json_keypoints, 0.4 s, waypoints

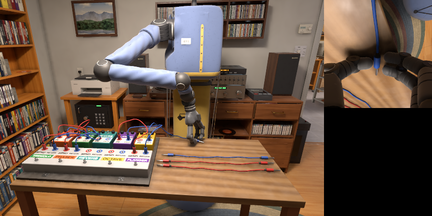R 553 20 6, 11 24 -97, -90 44 0, 19, tips 0 -21 159, 15 20 158, -15 20 160. Base. Camera 1542 -36 537, -94 -13 -33, -13 99 -1
{"arm": {"points": [539.9, -8.2, 121.4, 570.7, 11.7, 5.5, 535.8, 28.6, 5.6], "thumb": [0.0, -21.3, 158.7], "index": [15.2, 20.1, 158.4], "middle": [-15.2, 19.8, 160.0]}, "base": [0.0, 0.0, 0.000]}

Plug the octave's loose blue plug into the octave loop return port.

{"arm": {"points": [539.3, -8.8, 119.7, 565.6, 13.9, 4.1, 541.4, 25.7, 4.0], "thumb": [0.0, -15.3, 158.7], "index": [15.2, 15.9, 160.3], "middle": [-15.2, 11.7, 160.0]}, "base": [-0.1, -0.1, 0.000]}
